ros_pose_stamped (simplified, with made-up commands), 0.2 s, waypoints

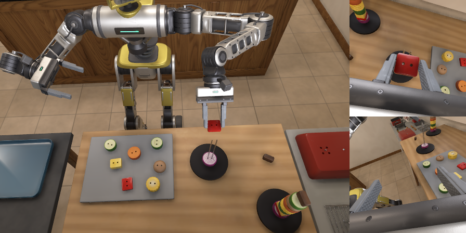R 356 -175 1124, 12 93 -34, 99 -14 -4, 110. L 512 315 1097, 69 3 -72, 5 -100 0, 44. Camera 881 213 1732, -53 -3 -85, -2 100 -3
right_pose: {position: {x: 0.3561, y: -0.1751, z: 1.1238}, orientation: {x: -0.627, y: -0.525, z: -0.423, w: 0.390}}
right_gripper: {position: 0.1100}
left_pose: {position: {x: 0.5121, y: 0.3148, z: 1.0972}, orientation: {x: -0.927, y: -0.022, z: -0.373, w: 0.008}}
left_gripper: {position: 0.0438}

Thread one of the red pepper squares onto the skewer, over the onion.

right_pose: {position: {x: 0.3560, y: -0.1750, z: 1.1238}, orientation: {x: -0.626, y: -0.526, z: -0.423, w: 0.390}}
left_pose: {position: {x: 0.5369, y: 0.3172, z: 1.0942}, orientation: {x: -0.927, y: -0.021, z: -0.374, w: 0.008}}
left_gripper: {position: 0.0401}
